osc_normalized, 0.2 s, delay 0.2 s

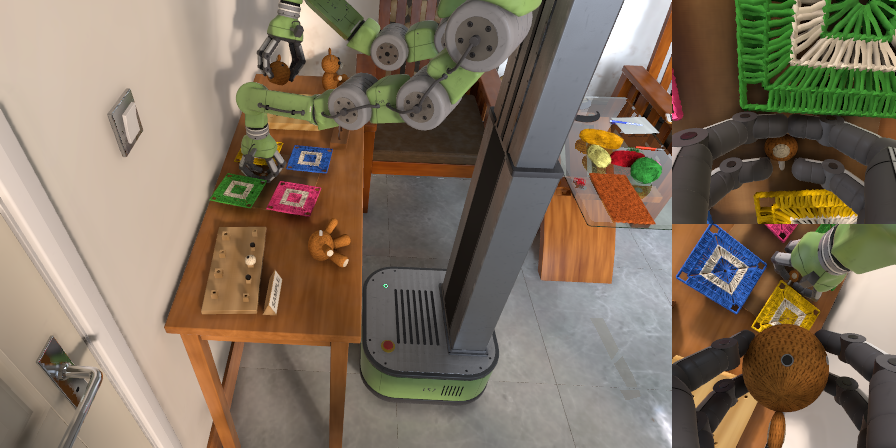R 505 -229 1027, 18 35 -92, 83 45 34, 43, tips 20 -28 145, 18 30 145, -18 32 145, -18 -30 145. L 546 -72 787, 1 0 -100, 98 -18 1, 0, tips 19 8 130, 18 -4 130, -18 -16 129, -18 14 129. Base. Camera 301 984 1643, 2 -72 -70, -100 -5 2

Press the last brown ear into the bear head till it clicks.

[0.000, 0.000, 0.000, 0.000, 0.000, 0.000, 0.56, 0.000, 0.000, 0.000, 0.000, 0.000, 0.000, 0.000, 0.000, 0.000, 0.000, 0.000, 0.000, 0.000, 0.003, 0.051, 0.000, 0.000, 0.000, 1.00, 0.000, 0.003, 0.009, 0.000, -0.027, 0.020, 0.000, -0.003, 0.014, 0.000, -0.004, 0.012, 0.000, 0.000, 0.000]
